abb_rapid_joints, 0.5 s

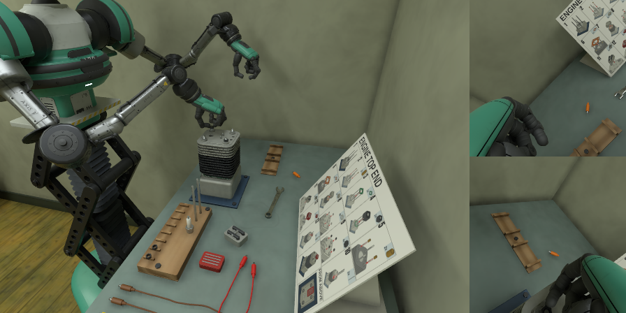R joints 40 10 -54 102 24 -80 33, 437 102 217, -4 9 -99, 86 51 1, 3, tips 18 34 106, 18 58 108, 6 45 65, -10 42 57, -22 41 52. L joints 31 42 -6 110 47 -93 9, 503 304 335, 0 0 -100, -98 18 0, 10, tips 18 -29 106, 17 -64 108, 6 -43 74, -10 -40 66, -22 -39 59. Torso joints 388. Base. Camera 747 -676 582, -25 83 -49, 96 28 -1
T_ROB_R: MoveAbsJ [39.5,10.3,-54.3,102.4,24.4,-79.6,33.1], vmax, fine, tool0;
T_ROB_R: g_MoveTo 2.5;
T_ROB_R: Set_thumb [17.8,33.7,106.3];
T_ROB_R: Set_index [18.3,57.7,107.9];
T_ROB_R: Set_middle [6.5,44.8,64.7];
T_ROB_R: Set_ring [-9.9,42.3,57.4];
T_ROB_R: Set_little [-21.7,41.4,51.8];
T_ROB_L: MoveAbsJ [30.7,42.3,-5.5,109.7,46.9,-92.9,9.0], vmax, fine, tool0;
T_ROB_L: g_MoveTo 9.7;
T_ROB_L: Set_thumb [17.6,-29.2,106.4];
T_ROB_L: Set_index [17.5,-64.4,108.1];
T_ROB_L: Set_middle [6.5,-43.5,73.7];
T_ROB_L: Set_ring [-10.0,-40.1,65.7];
T_ROB_L: Set_little [-21.6,-38.8,59.2];
Set_torso [387.6];
Set_base [0.0,0.0,0.0];

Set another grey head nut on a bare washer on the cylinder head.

T_ROB_R: MoveAbsJ [41.1,11.0,-56.7,102.5,21.6,-81.4,32.8], vmax, fine, tool0;
T_ROB_R: g_MoveTo 8.2;
T_ROB_R: Set_thumb [17.8,30.3,106.6];
T_ROB_R: Set_index [18.3,61.8,107.9];
T_ROB_R: Set_middle [6.5,44.9,64.7];
T_ROB_R: Set_ring [-9.9,42.5,57.3];
T_ROB_R: Set_little [-21.4,41.4,51.7];
T_ROB_L: g_MoveTo 10.0;
T_ROB_L: Set_thumb [17.6,-28.6,106.4];
T_ROB_L: Set_index [17.3,-64.2,107.9];
T_ROB_L: Set_middle [6.5,-43.6,74.0];
T_ROB_L: Set_ring [-10.0,-40.1,65.8];
T_ROB_L: Set_little [-21.3,-38.9,59.3];
Set_base [0.1,-0.1,0.0];
